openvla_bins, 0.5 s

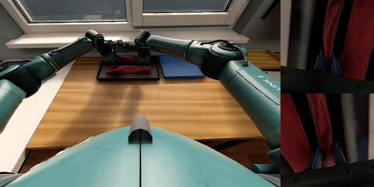R 10 -213 658, -1 8 100, -1 -100 8, 27. L -140 -212 653, 27 11 96, -4 99 -10, 13. Base. Head 0 52. Camera 431, 0 -62 -78

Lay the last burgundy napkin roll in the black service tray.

128 127 135 128 128 128 51 128 127 134 129 128 128 19 128 128 128 128 128
